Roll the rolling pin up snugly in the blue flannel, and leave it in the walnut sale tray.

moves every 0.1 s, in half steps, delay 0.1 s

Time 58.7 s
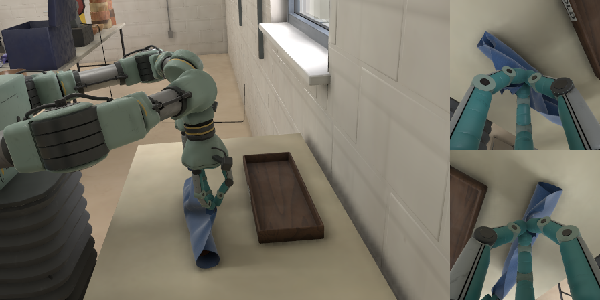C522 R492619463509600501400509497000t500494646i509505646m495503647e442557405 L482619519509600499599490493000t500505647i507499644m493493647e443568582

R569588511 L568586514
R550578507 L547574510
R527550503 L525548505
R511524502
hold
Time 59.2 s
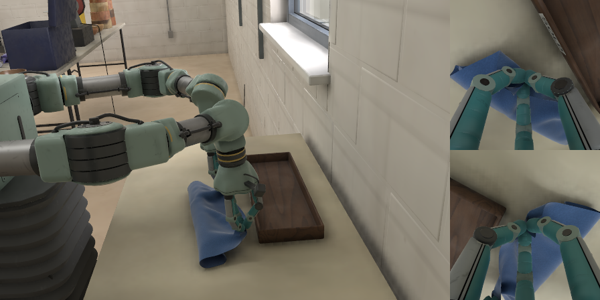C522 R505635465510600501401510497000t500494646i509505646m495503647e447568416 L495634522510600499599490493000t500505647i507499644m493493647e445578578

R496500501500500498500
hold
hold
hold
L498498498
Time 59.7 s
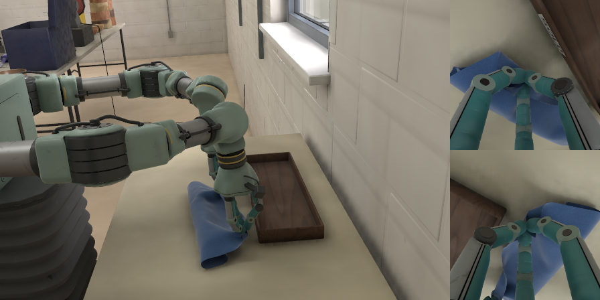C522 R505635465510599500401511497000t500494646i509505646m495503647e447568416 L495635522510599499599490493000t500505647i507499644m493493647e445578578

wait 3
R496496499t500516490i479488485m522488482 L496496499t500485490i485506489m519514485
R494494499t500496497i498499495m501500494 L494494499t500514501i509492502m493499499
R492492500t500475500i517510500m479512499 L490492500t500541502i532479505m464482502
R487486498t500470501i523514501m474516500 L487486498500498500500t500552500i538474504m455476501
R478454490t500474502i523514503m473516502 L474460491501490504500t500539498i536478500m463479499
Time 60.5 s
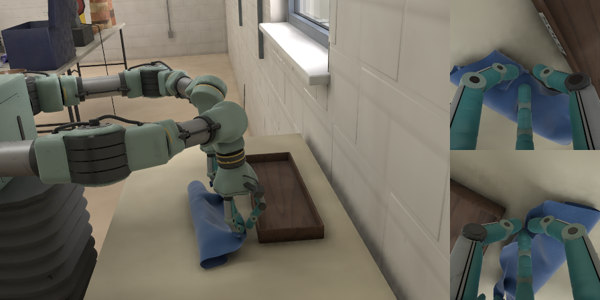C522 R504635465511599500401511497021t500480646i516509645m486508645e447568416 L494635521510599499599490493042t500531650i524487648m475485649e445578578

R467424476t500488500i512507501m486509501 L459436477500480508500t500519497m481490497
R457420443m495503500 L447442447500476510500m493496499
R449440412 L441466415500478510500
R446462386 L439492393500480508500
R446472376t500501500 L442504383500480508500
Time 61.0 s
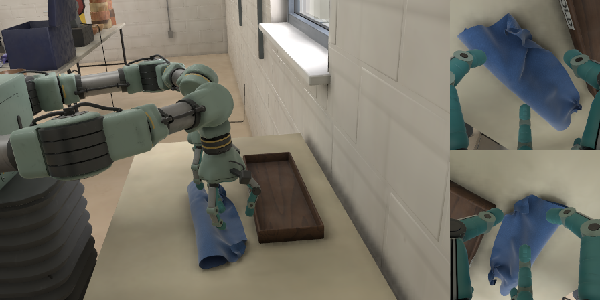C522 R497623456511599500401511497060t500461646i533519647m467519646e443560406 L485626512505600500600495505104t500560646i552470646m448470647e446573574

R446474374 L442508383500480508500
R447476382 L445508390500482508500e517522407
R460482416 L459506424501486506500e511518431
L476502460e505514462
hold
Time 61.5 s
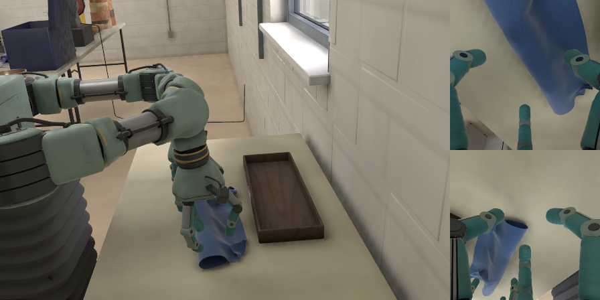C522 R487619432511599501401511497060t500462646i533519647m467519646e431558384 L475628491500600501598500518104t500560646i552470646m448470647e450576557

hold
hold
hold
L501528504t500489500i492505500m506504499
L506556509500502500500t500486500i489507500m510506499
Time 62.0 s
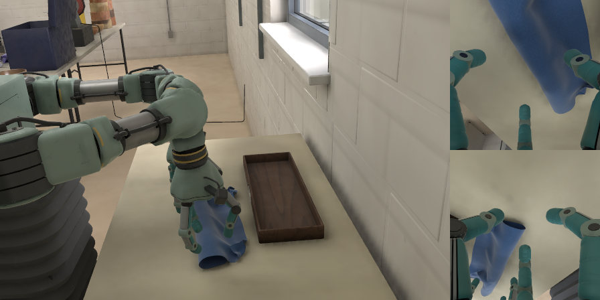C522 R487619432511599501401511497060t500462646i533519647m467519646e430557383 L475628490500600501598500519104t500560646i552470646m448470647e450577555

L508574513i489506500m510506500
R498496502 L508572511i495503500m505503500
L507558507i495502500m505503500
L507544503t500501500i498501500m502501500
L507526503t500493499i490506499m510506499
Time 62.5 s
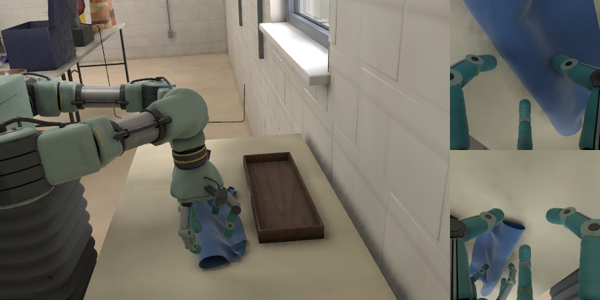C522 R487618432511599501401511497060t500462646i533519647m467519646e430557383 L477642492499600501598501518077t500546646i540477646m459476646e450585556

L507510503t500498500i499501500m502501500
Lt500493499i492505499m508505499
Lt500501501i503498501m498499501
Lm497499501
Lt500502501i505498501m496498501
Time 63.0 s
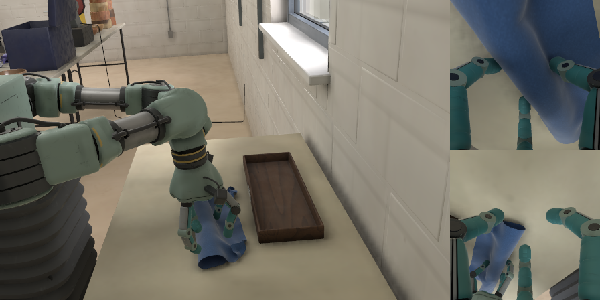C522 R487618432511599501401511497060t500462646i533519647m467519646e429557383 L478644492499600501598500518067t500543646i535479646m464479646e450587556

Lt500501500i502499500m498499500
Li501500500
hold
hold
hold
L499496504
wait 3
Lt500489500
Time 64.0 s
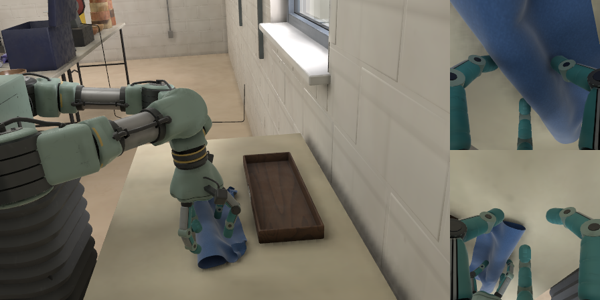C522 R487618432511599501401511497060t500462646i533519647m467519646e429557383 L478644492499600501598500518073t500544647i539478647m461478647e450587556

Lt500483501
Lt500483500
L496498501t500483499
hold
Lt500482496
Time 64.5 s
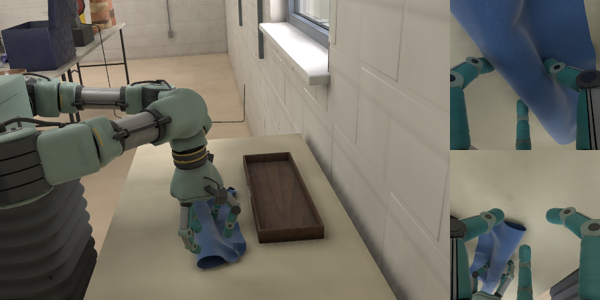C522 R487618432511599501401511497060t500462646i533519647m467519646e429557383 L478644492500600501598500518069t500534649i539473647m461473647e450587556

Lt500475493
Lt500472490
Lt500471487
Lt500471486
Lt500471485
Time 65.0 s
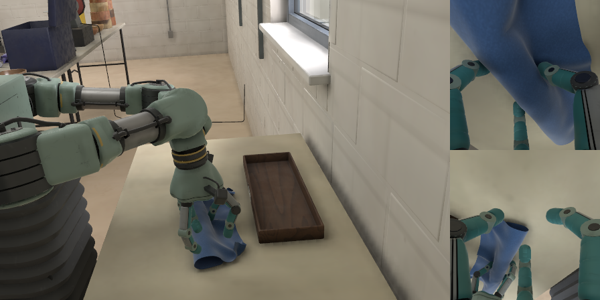C522 R487618432511599501401511497060t500462646i533519647m467519646e429557383 L478644492500600501598500518070t500526648i539466647m461466646e450587556

Lt500472485m501513500
hold
Lt500474487
L498494502
L501466508
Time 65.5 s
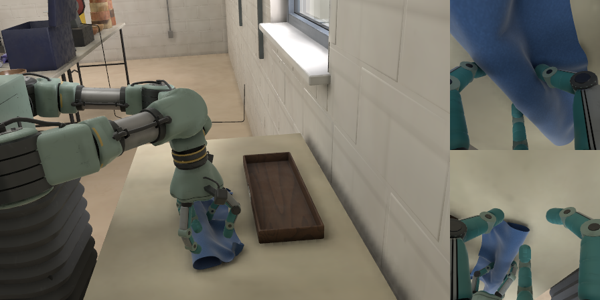C522 R487618432511599501401511497060t500462646i533519647m467519646e429557383 L478644492500600501598500518070t500522646i539463647m461463646e450587556

L505430515500500498500
L522418543499504494500
L538428574500508490500
L556456605501512486500
L565476622503514483500
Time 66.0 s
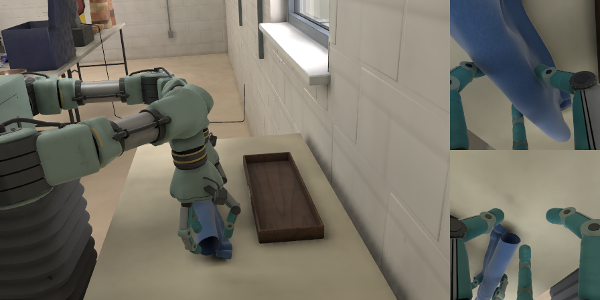C522 R487618432511599501401511497060t500462646i533519647m467519646e429557383 L482633499503600500599497515071t500522646i539463647m460463646e449579561

Re505502505 L569490630503514481500e479498583
L569494628503514481500
L551496596501512486500t500499501
R496498501 L529496556t500499502
hold
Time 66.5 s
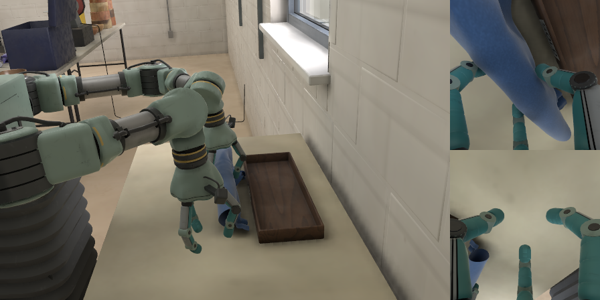C522 R487618432511599500401511497060t500462646i533519647m467519646e429557383 L496632523515599501599485506070t500526648i539467647m460466646e445577578

Lt500493498
hold
hold
hold
hold
hold
